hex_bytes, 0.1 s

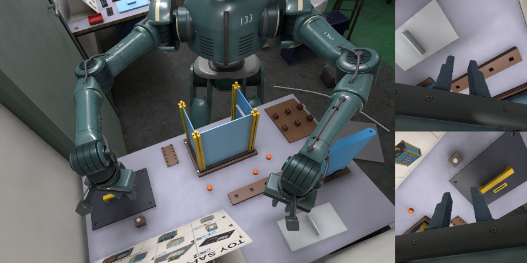R -261 609 232, 0 100 0, -99 0 13, 32. L 167 664 207, 0 100 0, -89 0 45, 24. Base. Camera 768, -8 81 58, 100 10 0

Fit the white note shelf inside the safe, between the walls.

800800800800800800B6A80272184E7FE80065FC8C800800800
